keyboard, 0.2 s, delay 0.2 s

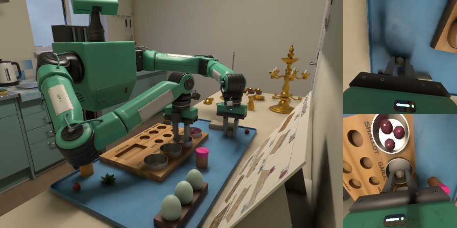R 32 351 765, 1 100 0, 86 0 -51, 31. L 240 376 875, 0 100 0, -86 0 51, 28. Camera 401, 0 32 95, 100 1 0

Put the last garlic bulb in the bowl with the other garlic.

R> a15 r5 s13 L> a3 r13 s1 x5
